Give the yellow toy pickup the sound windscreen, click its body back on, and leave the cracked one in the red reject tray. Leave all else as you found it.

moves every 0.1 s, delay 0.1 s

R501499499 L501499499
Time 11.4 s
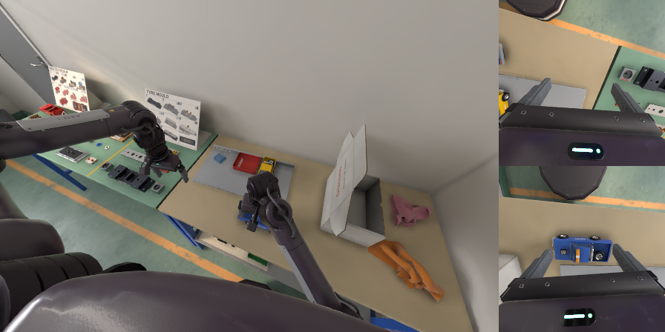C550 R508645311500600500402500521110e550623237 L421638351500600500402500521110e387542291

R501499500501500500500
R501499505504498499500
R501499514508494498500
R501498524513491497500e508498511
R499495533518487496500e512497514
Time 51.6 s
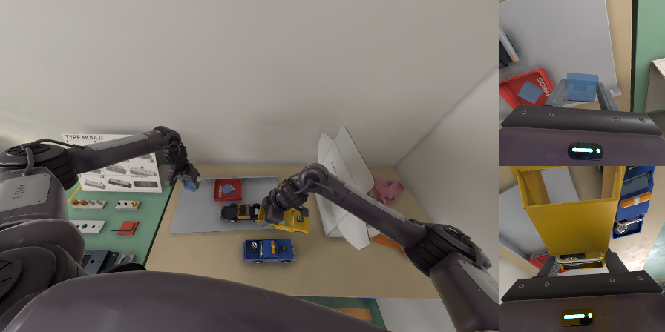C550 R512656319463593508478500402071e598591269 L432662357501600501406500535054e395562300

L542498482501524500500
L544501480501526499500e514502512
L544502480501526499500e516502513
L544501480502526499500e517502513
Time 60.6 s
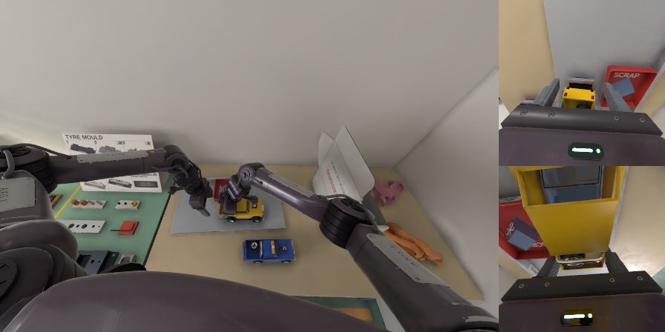C550 R470672333462593504501505400071e554590285 L457663333517598500500500600080e391560295

R501502500498500500500
R501504499497500501500
R501504499497500500500
R501504498497500500500
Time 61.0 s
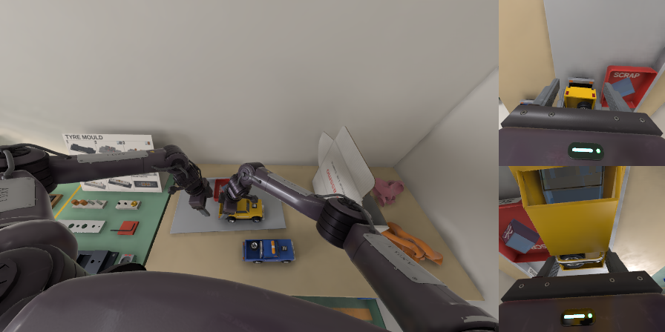C550 R470674333462592502501502400071e553590285 L457663333517598500500500600080e391560295

R502504498
R503504498
R503504498
R502504498
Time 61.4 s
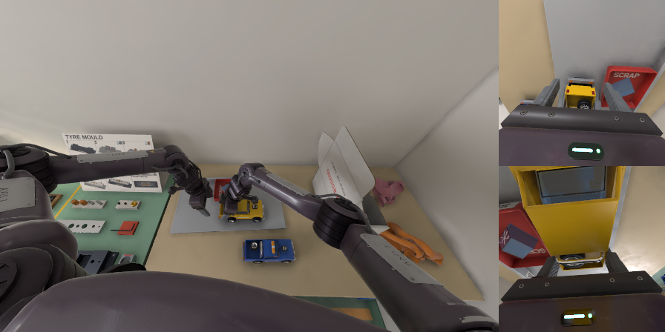C550 R471676333462592499501500400071e551590285 L457663333517598500500500600080e391560295

R501504499
R501504499
R501504499
R501503498
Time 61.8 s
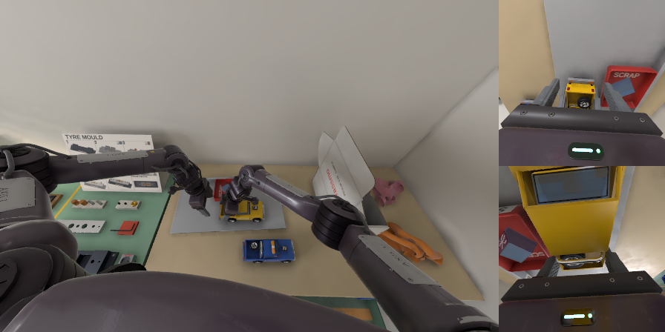C550 R471678333462592499501500400071e550591285 L457663333517598500500500600080e391560295

R501502498
hold
hold
hold
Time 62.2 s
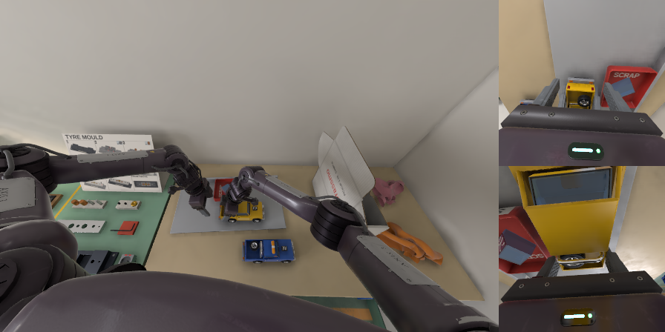C550 R471679333462592499501500400071e549591285 L457663333517598500500500600080e391560295

hold
R501499499500500500522
hold
hold
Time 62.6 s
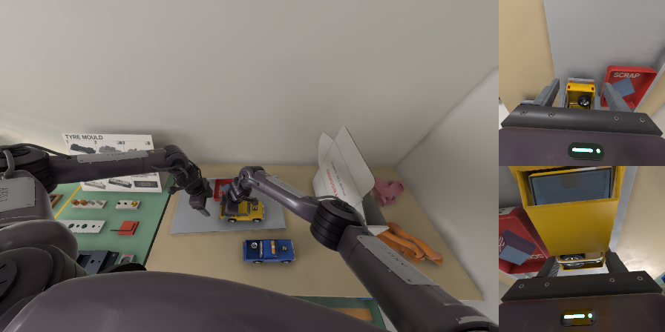C550 R471679333462592499501500400071e549591285 L457663333517598500500500600080e391560295

hold
hold
hold
hold
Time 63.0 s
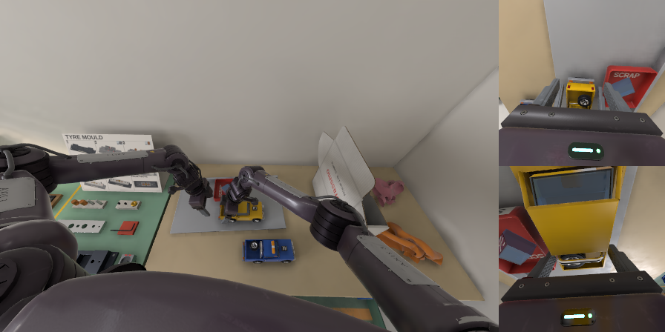C550 R471679333462592499501500400093e549591285 L457663333517598500500500600080e391560295

hold
R501494498
R501486498
R502475498
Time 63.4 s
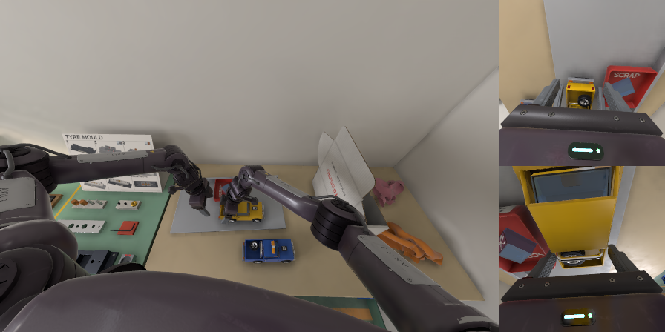C550 R471678333462592499501500400093e549591285 L457663333517598500500500600080e391560295

R504462498500501500500
R512461495500502500500 L505498499501500500518
R525470490500504500500 L513498499501500501500
R538481486499506500500e543502495 L526497498500500504500
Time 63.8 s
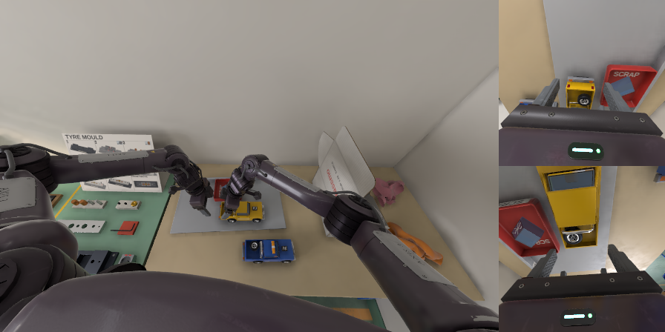C550 R475663332462593501499500400093e558589286 L458663333517598501500500600080e391560296

R549488483499507500500 L540497499500500506500
R554491482500508500500 L550496499500500507500
R554492481500508500500 L553495499500500507500e553506534
R547493482499507500500 L548496499500500507500e553502529
